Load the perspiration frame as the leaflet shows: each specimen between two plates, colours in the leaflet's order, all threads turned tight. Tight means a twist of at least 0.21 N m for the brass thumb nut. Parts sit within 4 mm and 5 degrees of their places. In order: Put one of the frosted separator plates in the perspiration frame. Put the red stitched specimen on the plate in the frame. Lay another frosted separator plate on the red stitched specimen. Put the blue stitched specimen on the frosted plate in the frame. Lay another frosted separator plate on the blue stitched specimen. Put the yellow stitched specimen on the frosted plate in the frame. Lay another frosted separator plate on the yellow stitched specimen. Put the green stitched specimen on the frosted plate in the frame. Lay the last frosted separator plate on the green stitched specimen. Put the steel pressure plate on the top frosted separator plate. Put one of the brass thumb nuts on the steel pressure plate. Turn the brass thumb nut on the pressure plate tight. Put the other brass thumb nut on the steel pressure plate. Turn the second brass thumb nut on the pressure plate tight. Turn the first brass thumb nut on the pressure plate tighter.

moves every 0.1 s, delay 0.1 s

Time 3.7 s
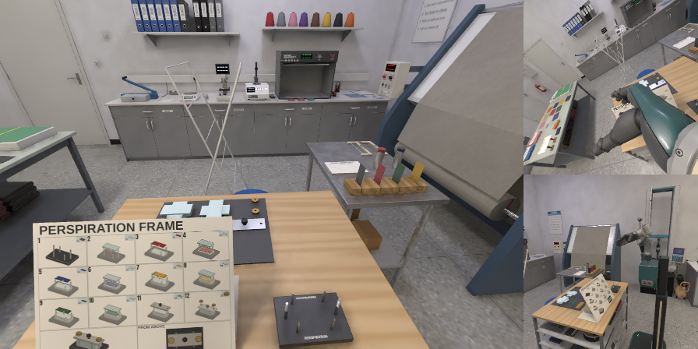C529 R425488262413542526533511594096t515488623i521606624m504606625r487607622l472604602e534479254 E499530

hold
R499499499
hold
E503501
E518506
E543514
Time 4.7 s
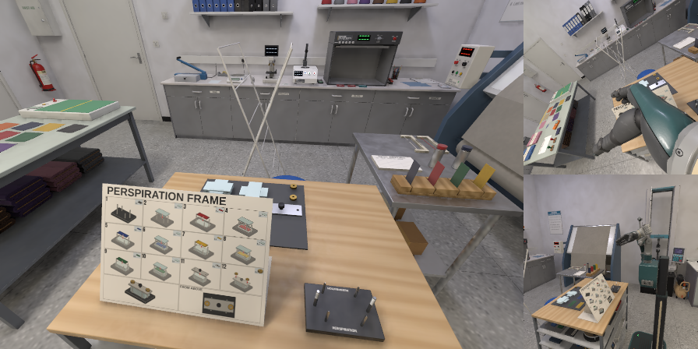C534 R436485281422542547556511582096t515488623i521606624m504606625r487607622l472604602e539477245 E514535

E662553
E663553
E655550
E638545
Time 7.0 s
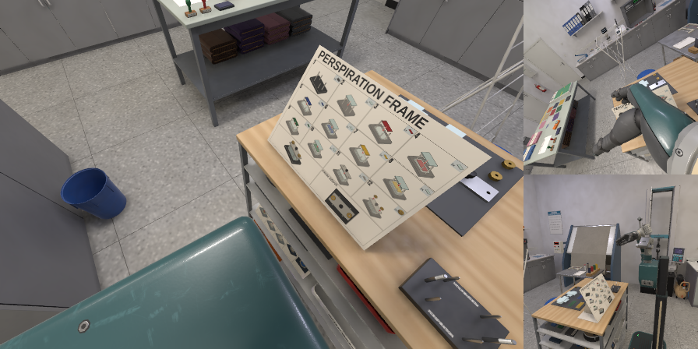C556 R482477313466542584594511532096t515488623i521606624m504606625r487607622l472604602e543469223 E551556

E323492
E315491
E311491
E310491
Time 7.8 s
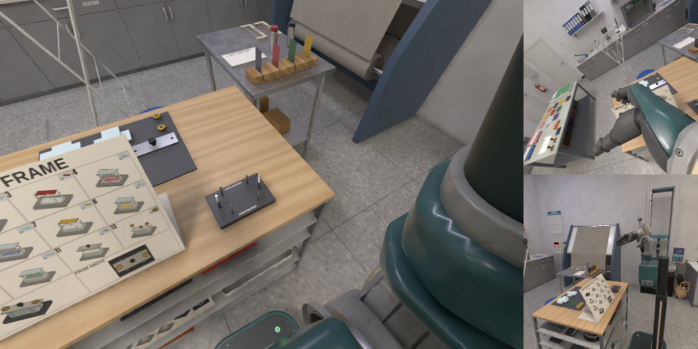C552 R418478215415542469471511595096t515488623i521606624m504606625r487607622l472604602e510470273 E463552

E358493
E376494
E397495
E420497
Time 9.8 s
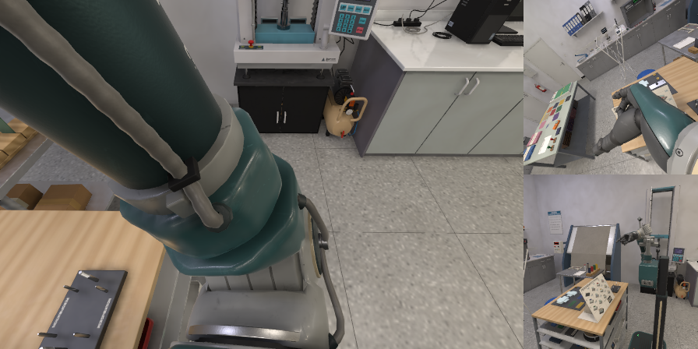C550 R457479158467542415410511541073t515488623i516605624m506545583r489542584l478542589e475471266 E414550

Rr500500495l500501491
Rl500501497
R501496499l501500498e500495500
R501489499l501500499e500488500
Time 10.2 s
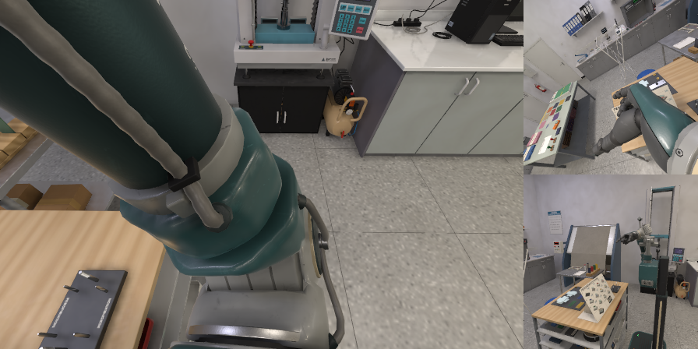C550 R457479158467542415410511541072t515488623i515605624m506544575r490540566l478539560e475471266 E414550

R501481499e500481500
R501475500l500500499e500478500
R501472500e501477500
R501475499e501478500
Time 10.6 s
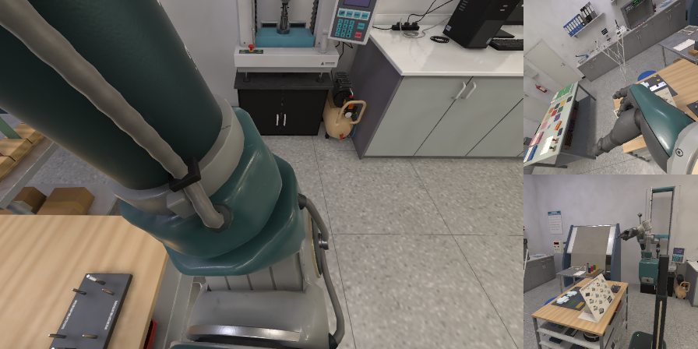C550 R457478158467542415410511541072t515488623i515605624m506544575r490540566l479539560e475472266 E414550

R501479499e500479500
R501480499e499479500
R500482499e499479501
R500487499e499480501
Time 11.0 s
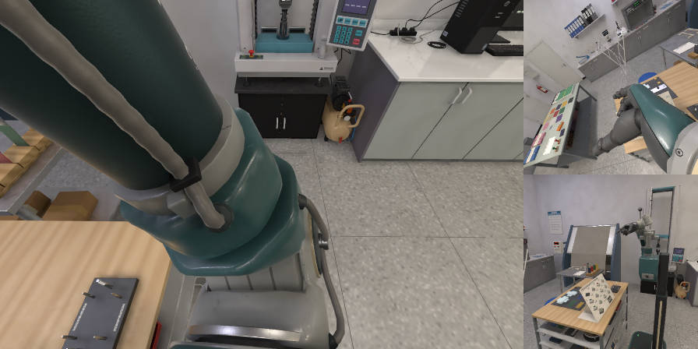C550 R457478158467542415410511541072t515488623i515605624m506544575r490540566l479539560e475471266 E414550

hold
R501499500
hold
hold
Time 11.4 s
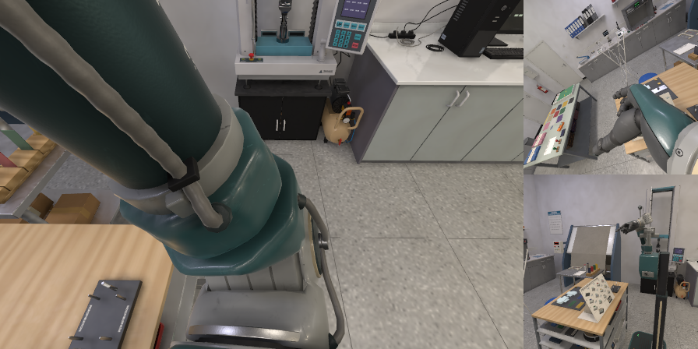C550 R457480158467542415410511541072t515488623i515605624m506544575r490540566l479539560e475471266 E414550

hold
B500500501
B499500506
B498501514
B496501525
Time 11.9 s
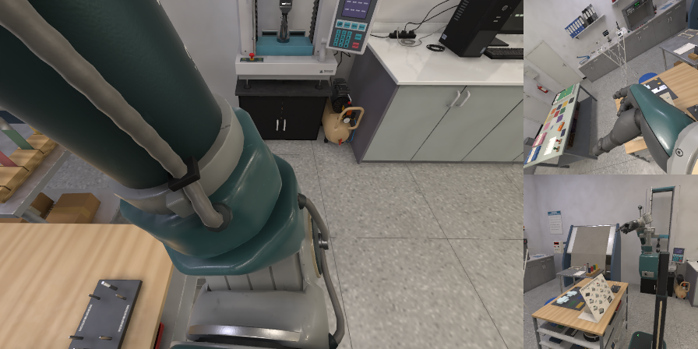C550 R457479158467542415410511541072t515488623i515605624m506544575r490540566l479539560e475471266 E414550

B494502535
B492502544
B491503552
B490503560
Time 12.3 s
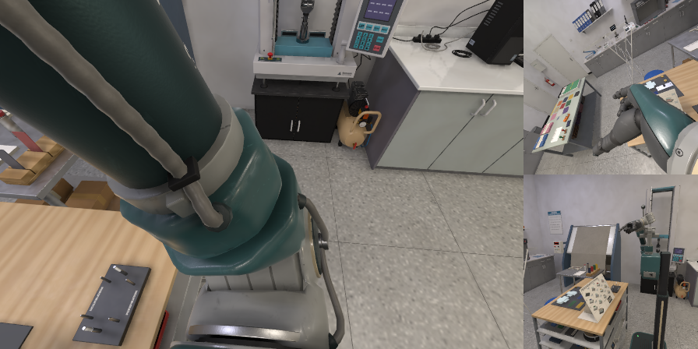C550 R457479158467542415410511541072t515488623i515605624m506544575r490540566l479539560e474471265 E414550

B489503567
B488503573
B487504577
B486504581
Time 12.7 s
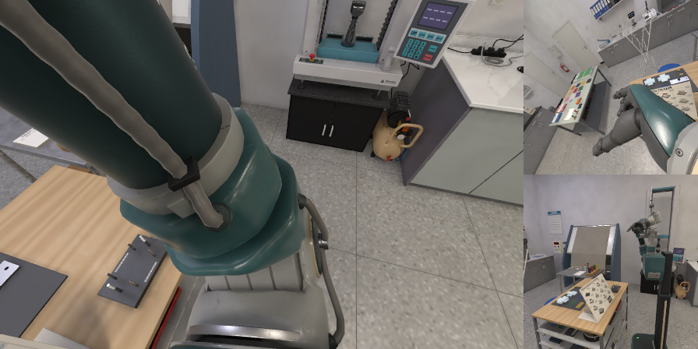C550 R457479158467542415410511541072t515488623i515605624m506544575r490540566l479539560e474471264 E414550

B486504583
B486503584
B486503584
B486503582
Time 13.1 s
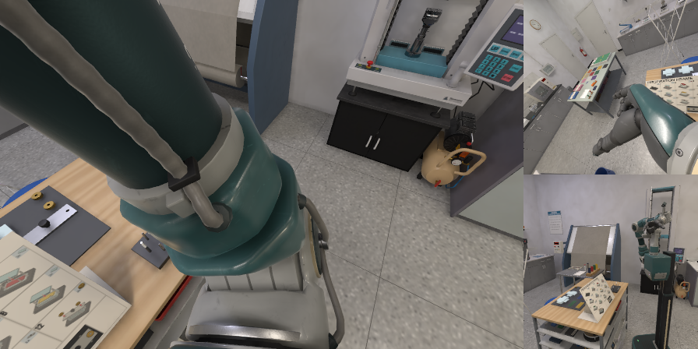C550 R457479158467542415410511541072t515488623i515605624m506544575r490540566l479539560e474471265 E414550

B487504580
B487504576
B488504571
B489503564
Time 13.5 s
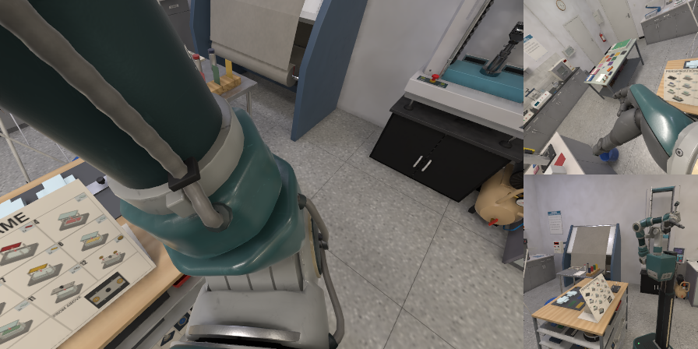C550 R457479158467542415410511541072t515488623i515605624m506544575r490540566l479539560e474471265 E414550

B491502557
B492502550
B493502541
B495502531
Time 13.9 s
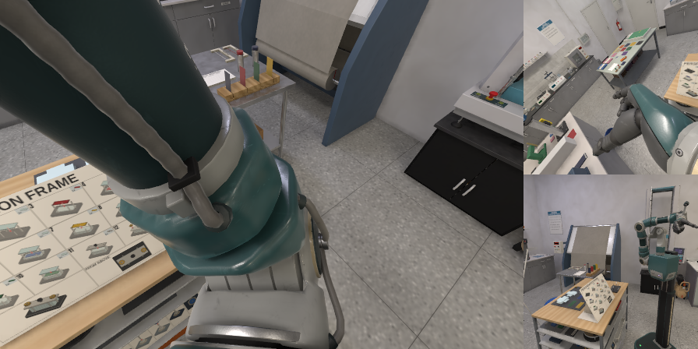C550 R457479158467542415410511541072t515488623i515605624m506544575r490540566l479539560e474471266 E414550

B496501521
B498501512
B501500507
B506498512
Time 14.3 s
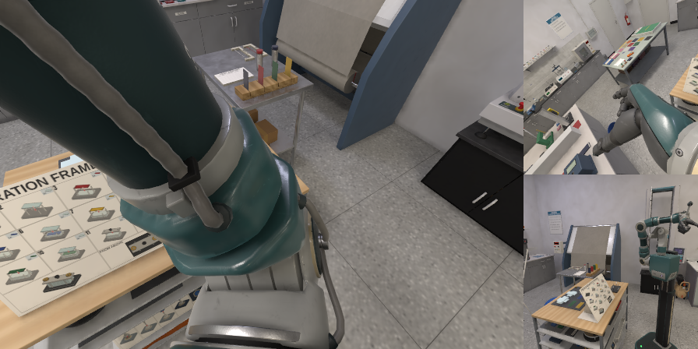C550 R457479158467542415410511541072t515488623i515605624m506544575r490540566l479539560e475471266 E414550

B512496525
B518494539
B524493551
B529492561
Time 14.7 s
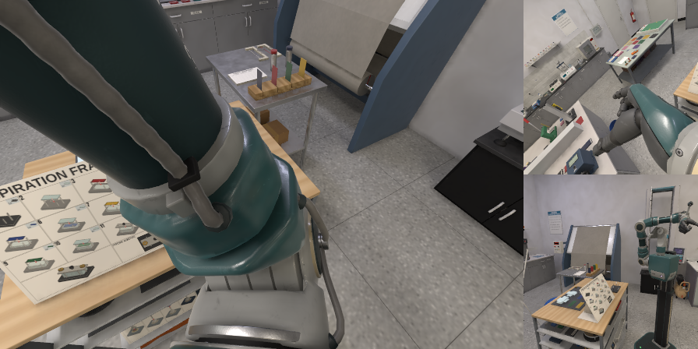C550 R457479158467542415409511541072t515488623i515605624m506544575r490540566l479539560e474471266 E414550

B533491570
B535491575
B537491578
B537491579
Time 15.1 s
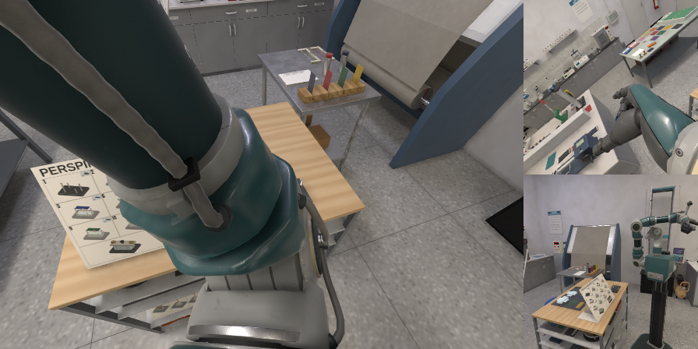C550 R457479158467542415410511541072t515488623i515605624m506544575r490540566l479539560e472471265 E414550

B536490577
B533491572
B530492565
B526493556
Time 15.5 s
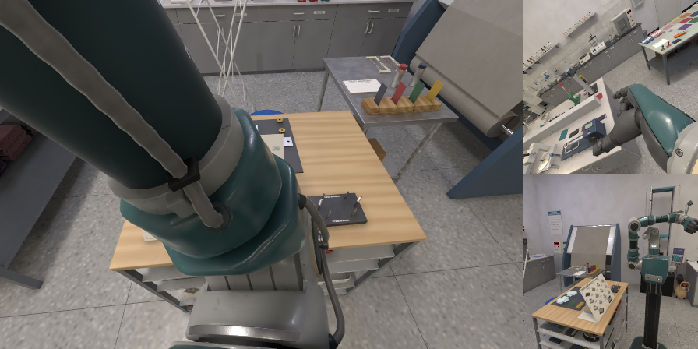C550 R457479158467542415410511541072t515488623i515605624m506544575r490540566l479539560e473471265 E414550

B521494545
B515496532
B509497519
B505497507
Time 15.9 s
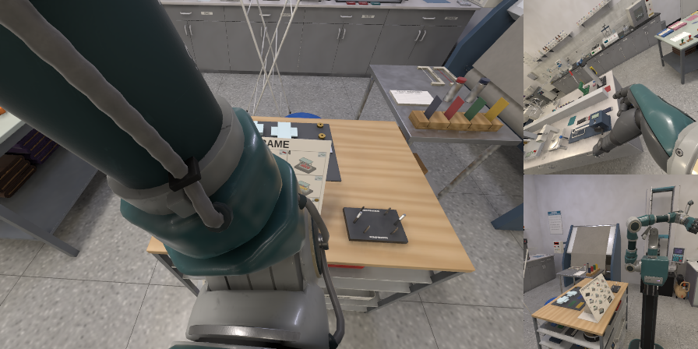C550 R457479158467542415410511541072t515488623i515605624m506544575r490540566l479539560e475471265 E414550

B511492500
B522483499
B532476500
B532476501
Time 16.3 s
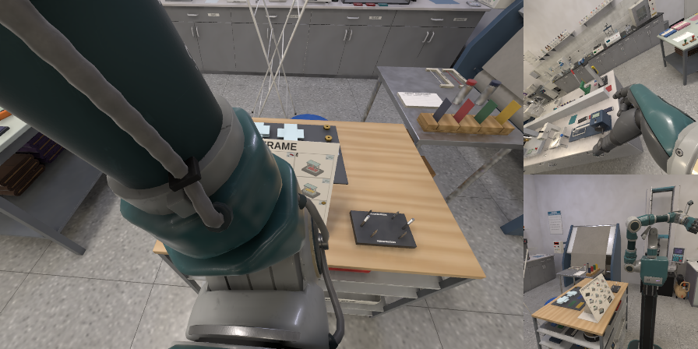C549 R457480158466542416409510541072t515488623i515605624m506544575r490540566l479539560e473471267 E414550

B523484500
hold
hold
hold
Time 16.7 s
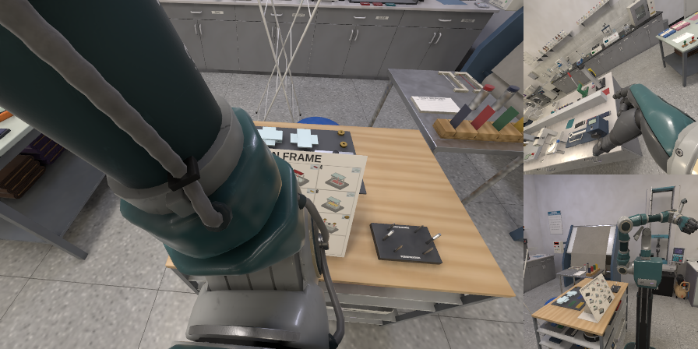C550 R457479158467541415410512541072t515488623i515605624m506544575r490540566l479539560e478471263 E414550

hold
hold
hold
hold
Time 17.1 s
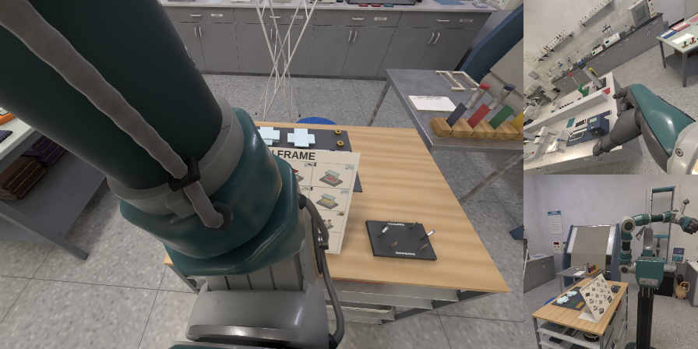C550 R457479158467542415410511541072t515488623i515605624m506544575r490540566l479539560e474471266 E414550

hold
hold
hold
hold
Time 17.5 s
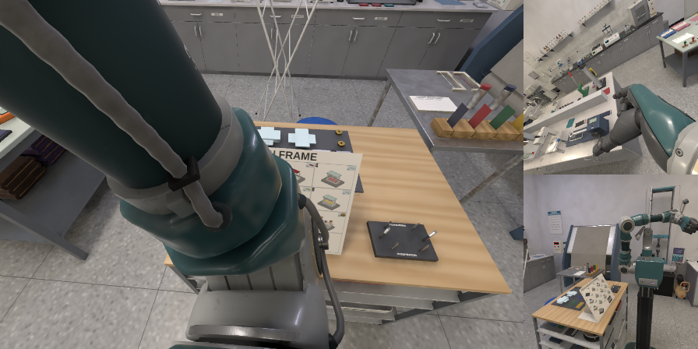C550 R457479158467542415410511541072t515488623i515605624m506544575r490540566l479539560e475471266 E414550

hold
hold
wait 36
R506493507500496500500
R513486515500491500500
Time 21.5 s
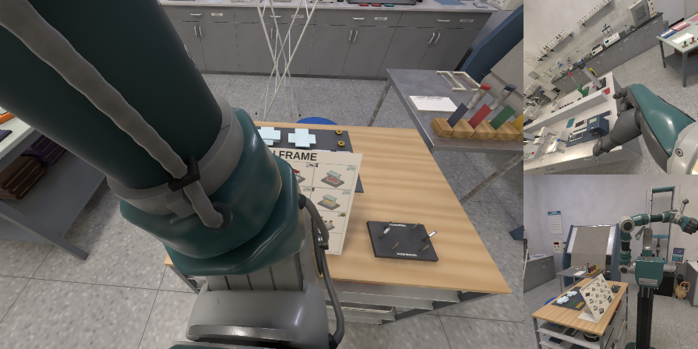C550 R458479159468542415409511539072t515488623i515605624m506544575r490540566l479539560e474471267 E414550

R520478525500486501500
R524475531500483502500
R527473536499482503500
R528474538498482505500
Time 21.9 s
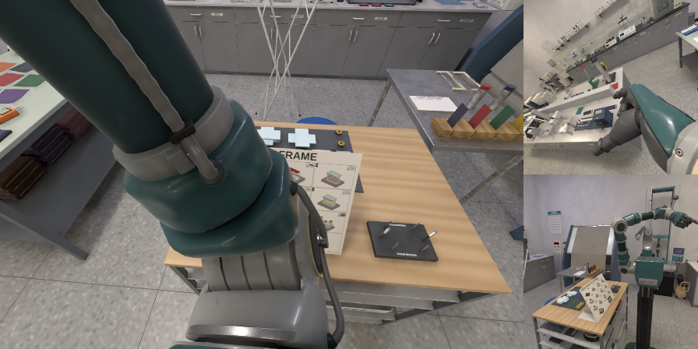C550 R468469171487541410402509518072t515488623i515605624m506544575r490540566l479539560e470473282 E414550

R529475538497482506500
R529478538497483507500e493514539
R530480538496484508500
R532482539495484508500
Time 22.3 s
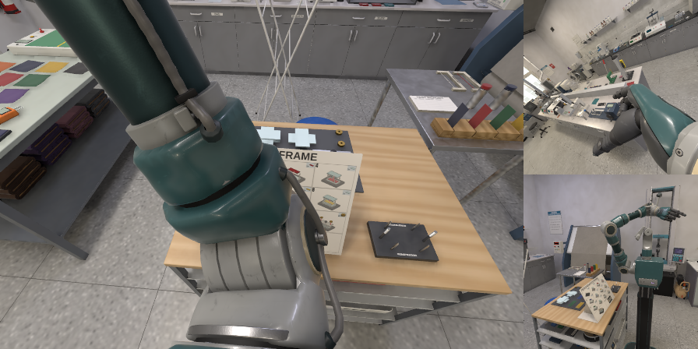C550 R479460186503537407400500496072t515488623i515605624m506544575r490540566l479539560e467478294 E414550

R533485539494485509500
R534487539493486509500
R536490538493486509500
R537493537493486509500
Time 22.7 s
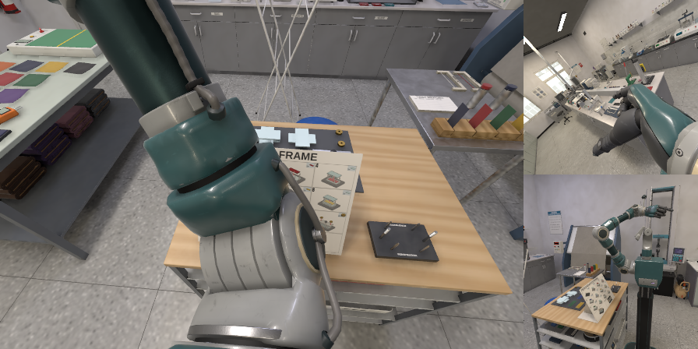C550 R495453205521528406405484474072t515488623i515605624m506544575r490540566l479539560e464486310 E414550

R538495536492487509500
R539497536491487508500
R541499535491487507500
R541501534492486506500
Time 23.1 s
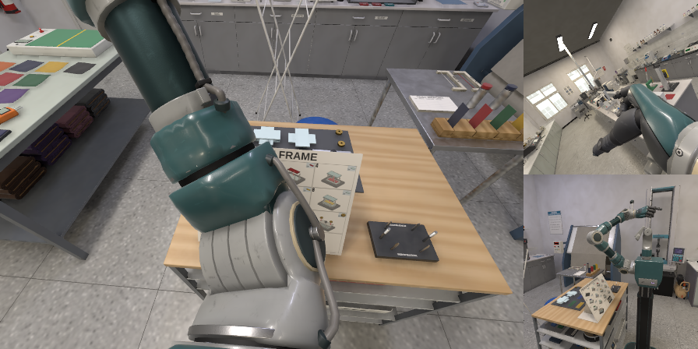C550 R509451219533521408412471461072t515488623i515605624m506544575r490540566l479539560e463492318 E414550

R542503533492486506500e500517519
R541504533491487505500
R540504535491487505500
R539505536492487506500
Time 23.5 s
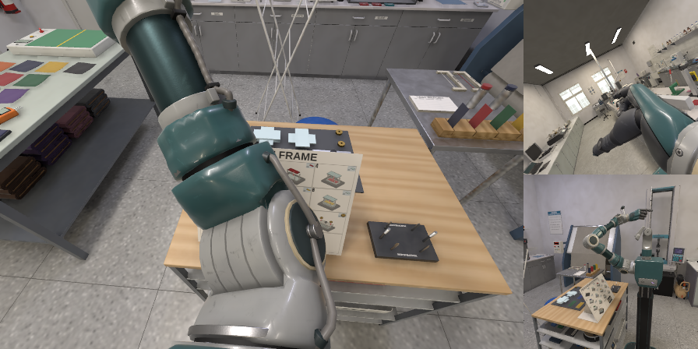C550 R527453234549513414424458451072t515488623i515605624m506544575r490540566l479539560e464499325 E414550

R537506537492487506500
R536506538491487506500
R534507539491488506500
R533508540491488506500
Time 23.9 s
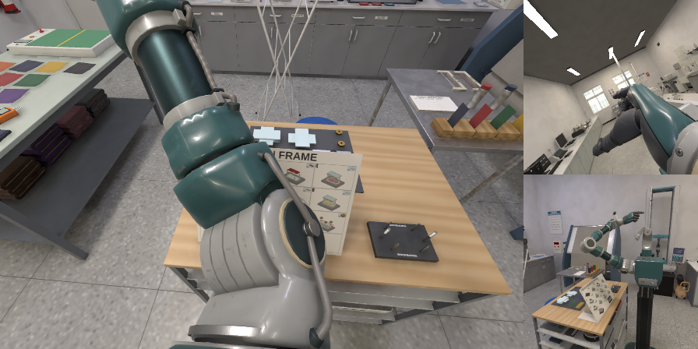C550 R545455253564507423439444444072t515488623i515605624m506544575r490540566l479539560e463507332 E414550

R533509540490488507500
R531510541490487507500
R529511542490487507500
R527512543489487507500
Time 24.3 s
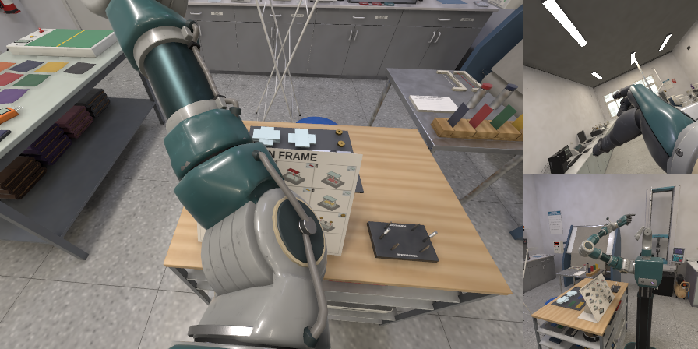C550 R556459269575504433453432443072t515488623i515605624m506544575r490540566l479539560e462512334 E414550

R525513544488487507500e490512500
R522514544488487507500e488510498
R519515543489487507500e488511498
R516515541490487507500
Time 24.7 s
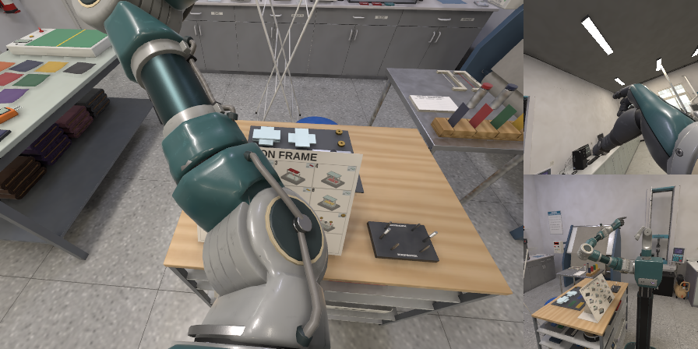C550 R568466291586502449472418450072t515488623i515605624m506544575r490540566l479539560e457518335 E414550

R512513535491489506500
R507510526493492504500
R504506513496495502500
R502502503499498501500
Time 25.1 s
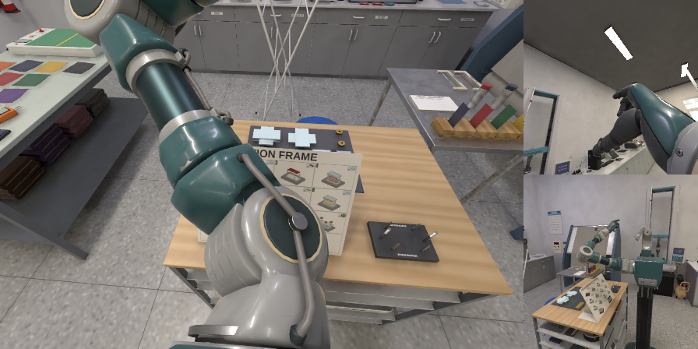C550 R571470303592503460483412456072t515488623i515605624m506544575r490540566l479539560e455521334 E414550

R501500498
hold
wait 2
R501499497
hold
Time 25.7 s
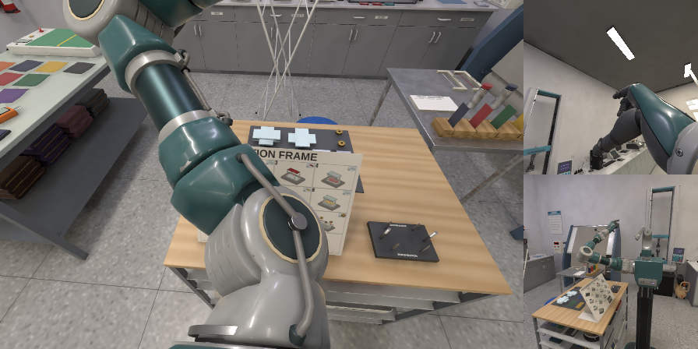C550 R571470303592503460484412456072t515488623i515605624m506544575r490540566l479539560e454521334 E414550

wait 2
R501500498
R502501500500499501500
R506503505498497502500
R511507514496493505500
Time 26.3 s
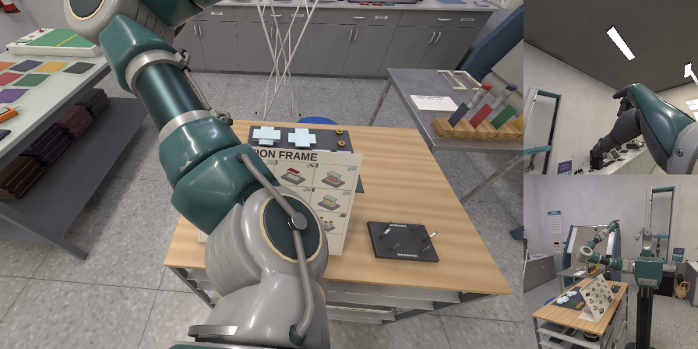C550 R572470303592504461485411456072t515488623i515605624m506544575r490540566l479539560e454521334 E414550

R516513525494489508500e497501499
R519520536493485511500e496502499
R520528546491481514500e495503498
R519536554488478517500e494502496
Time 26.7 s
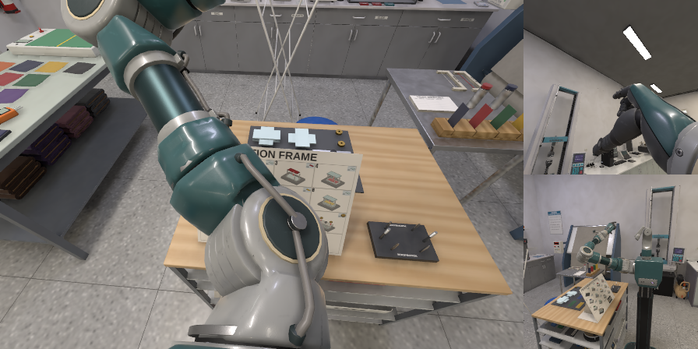C550 R579478316596513476503407463072t515488623i515605624m506544575r490540566l479539560e453522334 E414550

R515545561487475520500e493503496
R509554566486473522500e493502496
R500563569485471524500
R490570567484471525500e492502494
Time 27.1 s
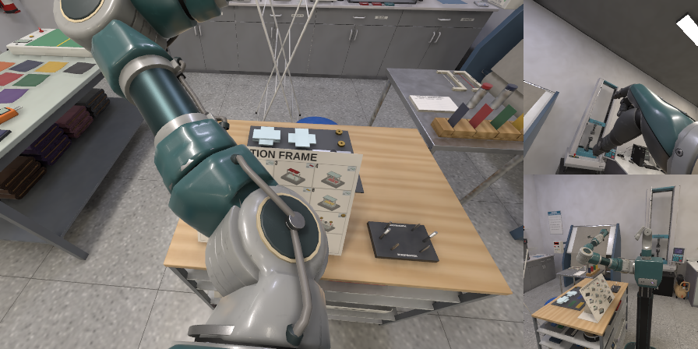C550 R584499344592539506539409489072t515488623i515605624m506544575r490540566l479539560e450523332 E414550

R478574563484470526500e491503494
R468577557484471527500e493502495
R459576549484472528500e493502495
R453572539484474527500e494503496
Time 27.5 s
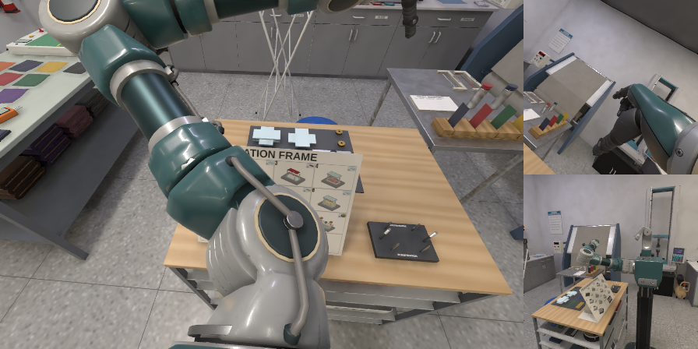C550 R572531371564572526566431530072t515488623i515605624m506544575r490540566l479539560e447525330 E414550

R450566529486476526500e495501496
R450558519487479524500e496501497
R452549511488482521500e496501497
R458539506490485518500e497501498
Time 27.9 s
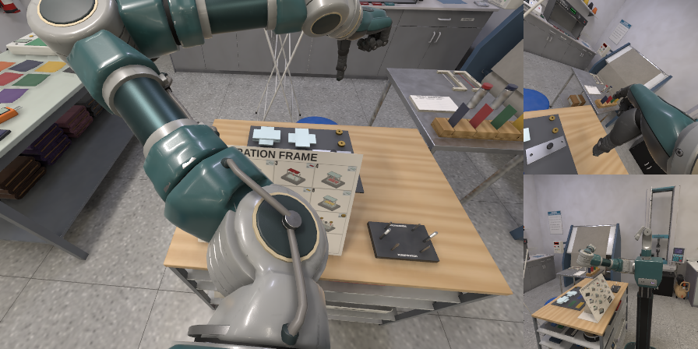C550 R550558382526594524569465563072t515488623i515605624m506544575r490540566l479539560e444526328 E414550

R466530503492488515500e499502500
R476520500494491511500e500502501
R486511499496495506500
R494504498499498503500
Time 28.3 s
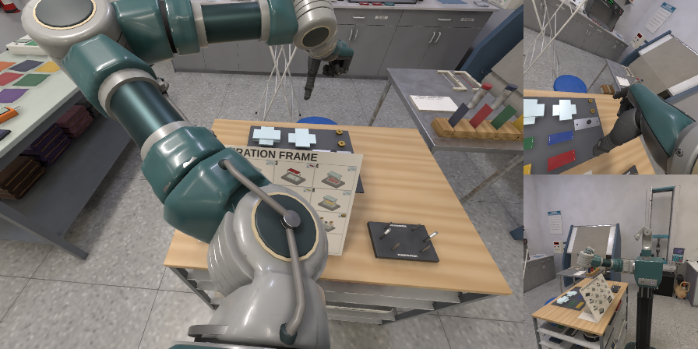C550 R536570383506599516563484576072t515488623i515605624m506544575r490540566l479539560e443526327 E414550

hold
hold
hold
hold
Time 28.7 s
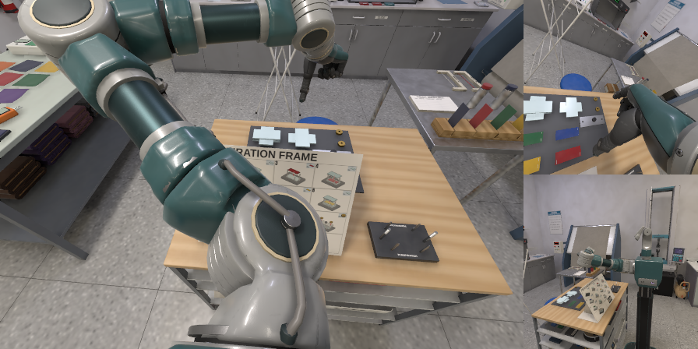C550 R535570383504599516563485577072t515488623i515605624m506544575r490540566l479539560e443526327 E414550

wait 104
R497508506502497499500t500501501i500494502
R493517514505494498500t500507502i500487502
R488527521508492497500t500512501i500484501
R485532525510491496500t500512501
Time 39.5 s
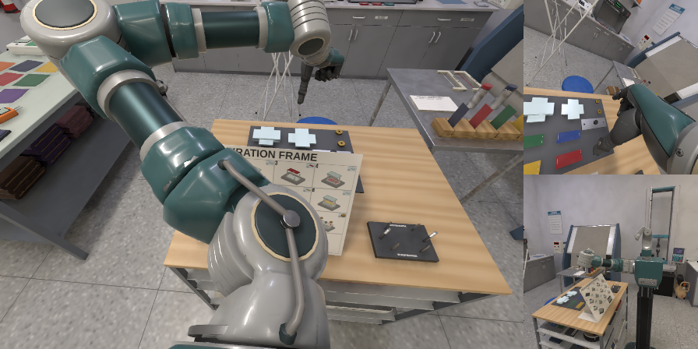C550 R533575388505598520558481579064t515491624i515596626m506544575r490540566l479539560e442529327 E414550

R483536527510490496500t500510500i500498500
R482538527509490496500t500502500i500496500m500500499e496536506
R482539528506490497500t501512501i501485500m500500497r500500498l500500498e498538507
R481539528504490497500t500503500i500499500m501500500r500500501l500499500e502532507
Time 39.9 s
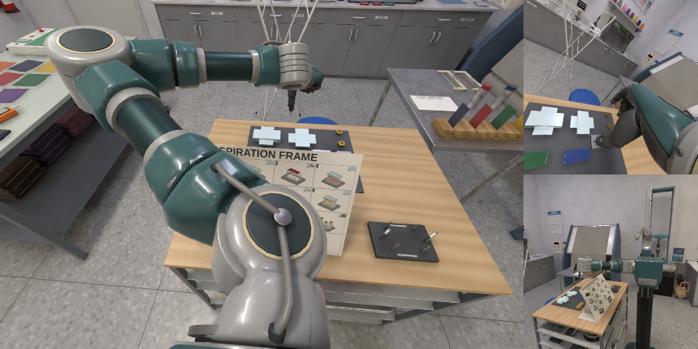C550 R525590400507594533545467583049t515502625i515588626m506544574r490540566l479539559e441542329 E414550

R481538527500490498500t500510500i500494500m500500499r500500499l500500499e507525509
R482538527496490499500t499497499i499508500m500500501r500500501l500500501
R482538527493490499500
R482540528490490499500m500500501
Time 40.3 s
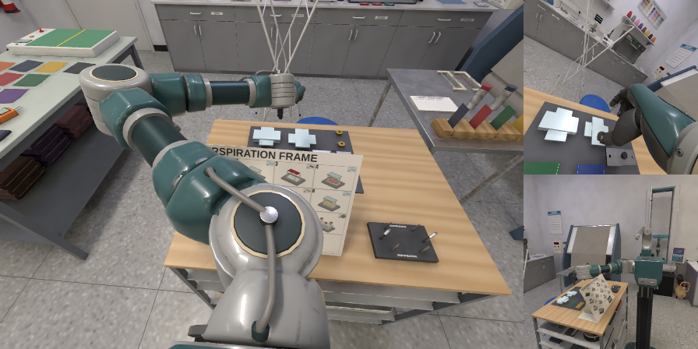C550 R517608412504595532532469590040t515509625i515584626m506544573r490540565l478539559e444551333 E414550

R481539528488490499500t500498500
R482538528487490500500
R483537527486490500500
R485536524487491500500e531506521
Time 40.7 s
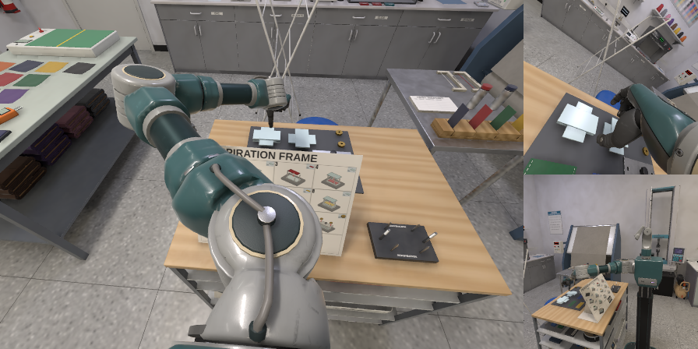C550 R509625424501599515518485597046t515505625i515588626m506544574r490540566l478539559e453551340 E414550

R489530518490494500500e526512516
R494522511493496500500e520512511
R497512504e513507507
R499506500
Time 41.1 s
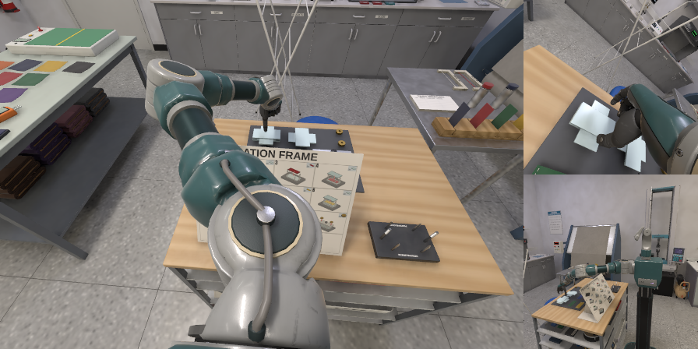C550 R504635430501600501509498600046t515505625i515588626m506544574r490540566l478539559e460553344 E414550

R500502499500500501500
hold
hold
R501499498
